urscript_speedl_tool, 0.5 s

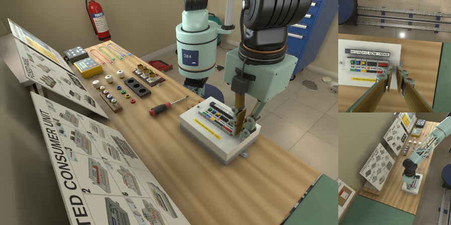R 174 432 368, 0 100 0, 56 0 -83, 13. Base. Camera 534, -7 67 73, 100 10 0

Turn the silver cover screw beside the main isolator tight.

speedl(in_tool([0.049, -0.045, -0.132, -0.29, -0.18, -0.02]), a=5)
rq_move(179)
set_base([0.000, 0.000, 0.000])
